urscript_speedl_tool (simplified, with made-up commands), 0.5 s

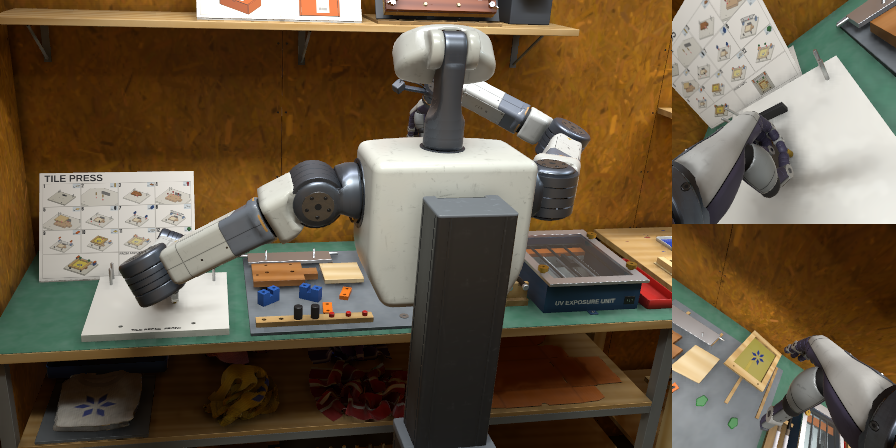R 230 462 1804, 0 100 0, -17 0 99, 96, tips 15 -12 123, 21 106 124, 4 106 125, -13 107 122, -28 104 102. L -385 840 1616, 0 100 2, 42 2 -91, 0, tips 18 -38 105, 20 -49 105, 7 -44 69, -10 -41 61, -21 -40 55. Base. Camera 869, 1 36 93, 100 -4 0

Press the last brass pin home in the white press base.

right: speedl(in_tool([0.000, 0.000, 0.000, 0.00, 0.00, 0.00]), a=5)
right: rq_move(0)
right: set_thumb([0.000, 0.000, 0.000])
right: set_index([0.000, 0.000, 0.000])
right: set_middle([0.000, 0.000, 0.000])
right: set_ring([0.000, 0.000, 0.000])
right: set_little([0.000, 0.000, 0.000])
left: speedl(in_tool([0.000, -0.001, 0.006, 0.00, 0.00, 0.00]), a=5)
left: rq_move(254)
left: set_thumb([0.003, -0.014, -0.007])
left: set_index([0.003, 0.009, -0.007])
left: set_middle([0.000, 0.000, -0.003])
left: set_ring([0.001, 0.000, -0.002])
left: set_little([0.000, 0.000, 0.000])
set_base([0.000, 0.000, 0.000])
